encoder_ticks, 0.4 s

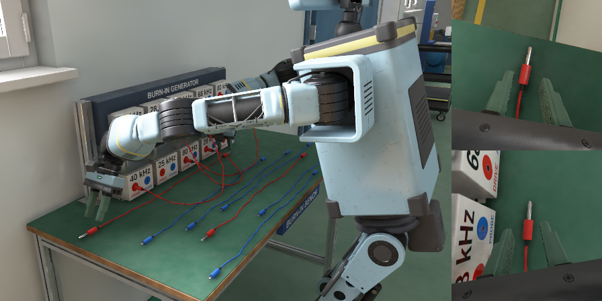R joints 100 16 -112 64 -111 84 -49, 594 -222 50, 13 -48 -86, -96 -26 0, 34. L joints 99 31 -113 48 -107 76 -65, 610 458 51, 0 51 -86, 100 -1 -1, 34. Torso joints 472. Base. Camera -240 1129 624, 49 -80 -35, -85 -52 0
3185,2225,778,2779,784,3005,1487,34,3175,2403,764,2599,831,2911,1314,34,472,0,0,2048

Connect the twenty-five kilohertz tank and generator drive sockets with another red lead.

3176,2220,776,2763,782,2998,1485,28,3161,2397,765,2573,832,2897,1301,23,472,0,0,2048
